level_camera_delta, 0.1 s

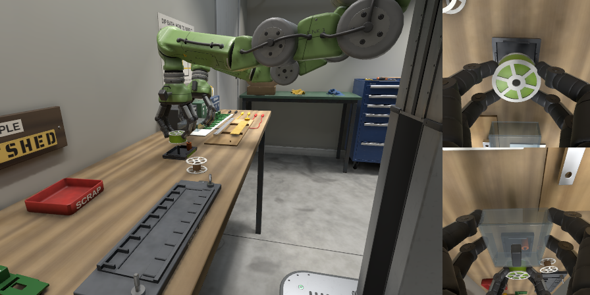R -94 192 911, -9 94 -33, 96 0 -26, 67, tips 18 -42 146, 18 41 146, -18 41 146, -18 -42 146. L -136 194 756, 0 100 0, -96 0 26, 40, tips 19 28 146, 18 -28 146, -18 -25 146, -18 25 146. Base. Camera 267, 0 31 95, 100 1 0

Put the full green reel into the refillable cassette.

R500500500500500500485t500539488i500444476m500444476r500558474 L500504499500500500485t500486496i500522493m500519494r500479493 B500500500
